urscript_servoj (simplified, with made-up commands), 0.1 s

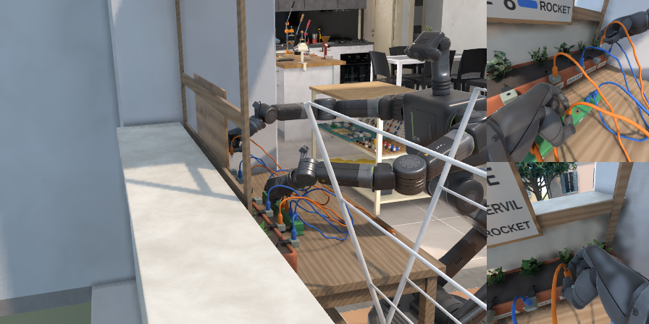R joints 91 43 -79 65 71 -40 71, 751 -272 162, 36 59 -72, 86 -50 2, 3, tips 17 34 106, 18 58 108, 6 46 62, -10 43 56, -22 42 51. L joints 79 20 -72 57 106 -46 8, 646 -15 62, -26 -62 -74, -91 42 -3, 2, tips 17 -34 107, 21 -57 109, 7 -45 63, -10 -44 56, -22 -42 51. Torso joints 218. Base. Camera 1185 1647 685, -23 -93 -27, -97 25 -4
right: servoj([1.5823, 0.7555, -1.3761, 1.1340, 1.2451, -0.6928, 1.2450])
right: rq_move(248)
right: set_thumb([0.017, 0.034, 0.106])
right: set_index([0.018, 0.058, 0.108])
right: set_middle([0.006, 0.046, 0.062])
right: set_ring([-0.010, 0.043, 0.056])
right: set_little([-0.022, 0.042, 0.051])
left: servoj([1.3706, 0.3434, -1.2541, 0.9939, 1.8444, -0.7978, 0.1468])
left: rq_move(249)
left: set_thumb([0.017, -0.034, 0.107])
left: set_index([0.021, -0.057, 0.109])
left: set_middle([0.007, -0.045, 0.063])
left: set_ring([-0.010, -0.044, 0.056])
left: set_little([-0.022, -0.042, 0.051])
set_torso([0.218])
set_base([0.000, 0.000, 0.0000])

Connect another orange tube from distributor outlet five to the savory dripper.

right: servoj([1.5229, 0.7690, -1.3725, 1.1420, 1.2257, -0.6206, 1.2588])
right: rq_move(254)
right: set_thumb([0.018, 0.046, 0.101])
right: set_index([0.020, 0.047, 0.102])
right: set_ring([-0.010, 0.044, 0.055])
right: set_little([-0.021, 0.042, 0.051])
left: servoj([1.3676, 0.3413, -1.2525, 0.9888, 1.8468, -0.7982, 0.1411])
left: rq_move(255)
left: set_thumb([0.019, -0.046, 0.101])
left: set_index([0.021, -0.046, 0.102])
left: set_ring([-0.011, -0.043, 0.055])
set_torso([0.219])
set_base([0.000, 0.000, -0.0004])
